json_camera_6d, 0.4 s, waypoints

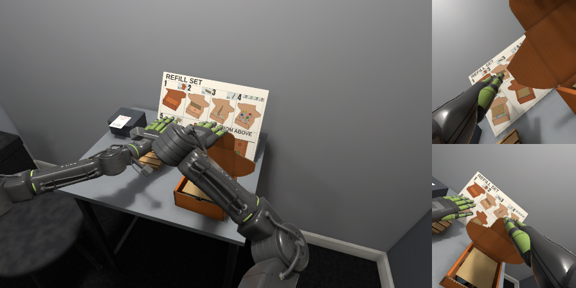R -48 32 691, 5 59 81, 33 -77 54, 30, tips 56 104 74, 27 144 97, 5 153 102, -17 144 98, -40 122 85. L -187 12 913, 29 25 92, -41 91 -11, 30, tips 55 -104 74, 27 -144 97, 4 -153 102, -18 -145 97, -40 -123 85. Base. Camera 1506, 3 -76 -65
{"right": {"position": [-0.048, 0.032, 0.691], "rotation": [-0.942, -0.241, 0.234, 0.332, -0.773, 0.540], "gripper": 0.030, "thumb": [0.056, 0.104, 0.074], "index": [0.027, 0.144, 0.097], "middle": [0.005, 0.153, 0.102], "ring": [-0.017, 0.144, 0.098], "little": [-0.040, 0.122, 0.085]}, "left": {"position": [-0.187, 0.012, 0.913], "rotation": [0.866, 0.344, -0.363, -0.408, 0.906, -0.114], "gripper": 0.030, "thumb": [0.055, -0.104, 0.074], "index": [0.027, -0.144, 0.097], "middle": [0.004, -0.153, 0.102], "ring": [-0.018, -0.145, 0.097], "little": [-0.040, -0.123, 0.085]}, "base": [0.000, 0.000, 0.000]}

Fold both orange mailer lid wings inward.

{"right": {"position": [-0.062, 0.086, 0.689], "rotation": [-0.939, -0.243, 0.243, 0.339, -0.765, 0.548], "gripper": 0.030, "thumb": [0.056, 0.104, 0.074], "index": [0.027, 0.144, 0.097], "middle": [0.005, 0.153, 0.102], "ring": [-0.018, 0.146, 0.096], "little": [-0.040, 0.122, 0.085]}, "left": {"position": [-0.188, 0.012, 0.912], "rotation": [0.866, 0.344, -0.362, -0.408, 0.906, -0.114], "gripper": 0.029, "thumb": [0.055, -0.104, 0.075], "index": [0.027, -0.143, 0.096], "middle": [0.005, -0.154, 0.102], "ring": [-0.018, -0.145, 0.097], "little": [-0.040, -0.124, 0.084]}, "base": [0.000, 0.000, 0.000]}
